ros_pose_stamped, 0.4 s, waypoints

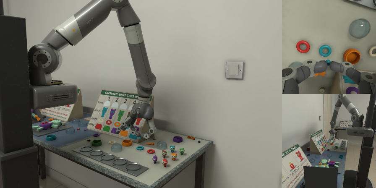R 431 -193 61, -3 10 -99, -26 96 10, 5, tips 0 -16 158, 30 115 164, 0 12 160, -30 115 164. Base. Camera -376 -929 441, 73 67 -15, 67 -74 1
pose: {position: {x: 0.4313, y: -0.1925, z: 0.0612}, orientation: {x: 0.130, y: -0.990, z: -0.050, w: 0.007}}
gripper: {position: 0.0047}
thumb: {thumb_x: 0.0000, thumb_y: -0.0162, thumb_z: 0.1578}
index: {index_x: 0.0303, index_y: 0.1151, index_z: 0.1644}
middle: {middle_x: 0.0000, middle_y: 0.0118, middle_z: 0.1604}
ring: {ring_x: -0.0303, ring_y: 0.1152, ring_z: 0.1638}
base: {forward: 0.0000, left: 0.0000, turn_left: 0.000}

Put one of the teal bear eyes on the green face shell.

pose: {position: {x: 0.4192, y: -0.0430, z: 0.0641}, orientation: {x: 0.130, y: -0.990, z: -0.053, w: 0.004}}
gripper: {position: 0.0014}
thumb: {thumb_x: 0.0000, thumb_y: -0.0144, thumb_z: 0.1568}
index: {index_x: 0.0303, index_y: 0.1157, index_z: 0.1647}
middle: {middle_x: 0.0000, middle_y: 0.0099, middle_z: 0.1595}
ring: {ring_x: -0.0303, ring_y: 0.1162, ring_z: 0.1632}
base: {forward: -0.0001, left: 0.0000, turn_left: 0.000}
